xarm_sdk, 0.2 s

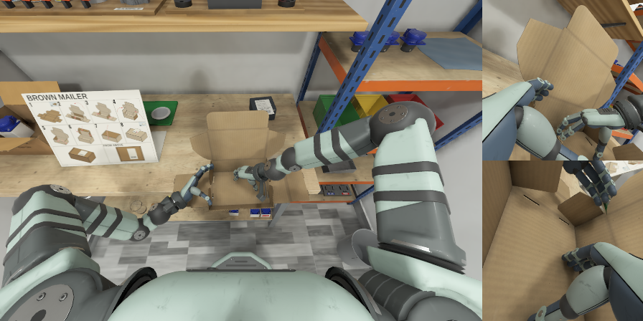R 434 -18 915, 0 -1 -100, 51 86 -1, 81, tips 13 -9 104, 18 88 105, 3 89 105, -10 89 102. L 394 97 994, 5 -100 -6, -99 -4 -13, 81, tips 14 30 90, 18 -109 91, 3 -110 91, -10 -110 88. Base. Head 0 56. Camera 122 1 1544, 56 0 -83, 0 -100 0
right.set_servo_cartesian([433.6, -18.4, 914.9, -179.4, 0.7, 149.0])
right.set_gripper_position(850)
right.move_thumb(13.1, -9.1, 103.5)
right.move_index(17.9, 87.8, 104.7)
right.move_middle(3.2, 88.8, 105.0)
right.move_ring(-10.2, 89.5, 101.9)
left.set_servo_cartesian([394.0, 96.7, 994.4, -114.4, -81.7, -153.0])
left.set_gripper_position(850)
left.move_thumb(14.1, 30.5, 89.6)
left.move_index(18.0, -108.8, 90.8)
left.move_middle(3.2, -109.7, 91.4)
left.move_ring(-10.1, -110.0, 88.5)
base.move(0.0, 0.0, 0.0)
head.move(0.0, 56.0)

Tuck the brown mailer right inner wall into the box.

right.set_servo_cartesian([431.9, -22.4, 907.2, -177.3, 0.4, 149.0])
right.move_thumb(13.0, -9.2, 103.5)
right.move_index(17.5, 88.0, 104.7)
right.move_middle(3.5, 83.5, 106.6)
right.move_ring(-10.2, 89.3, 101.9)
left.set_servo_cartesian([397.2, 97.4, 991.8, -113.5, -81.5, -153.9])
left.move_thumb(13.0, 21.3, 97.2)
left.move_index(18.0, -99.2, 98.5)
left.move_middle(3.2, -100.5, 99.1)
left.move_ring(-10.5, -100.9, 96.1)
base.move(-0.1, 0.0, 0.0)
